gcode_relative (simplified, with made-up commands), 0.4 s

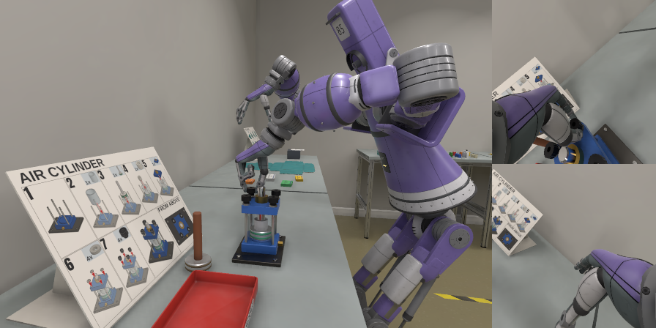R 496 -80 339, 0 0 -100, 100 0 0, 96, tips 15 -12 123, 21 106 124, 4 106 125, -13 107 122. L 507 245 161, 0 0 -100, -93 36 0, 9, tips 15 -31 124, 15 -65 125, 7 -45 62, -10 -43 56. Base. Camera 504 1025 350, 2 -99 -16, -100 -2 0

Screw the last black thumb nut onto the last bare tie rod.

T2 G91 G1 X1.0 Y-0.1 Z0.0 A0.0 B-0.3 C-31.3 S0.0
